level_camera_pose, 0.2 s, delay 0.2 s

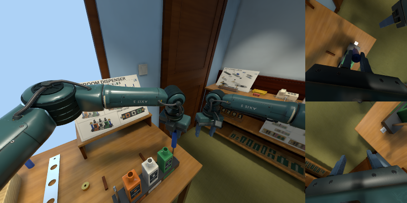R 267 392 393, 1 100 0, -100 1 -5, 63. L 101 338 340, 17 97 20, 81 -2 -59, 23. Base. Camera 545, 0 46 89, 100 0 0
R567598348501600500400501495063 L525584335517597520581498441023 B500500500

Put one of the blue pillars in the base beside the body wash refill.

L525586335517597520581498441000
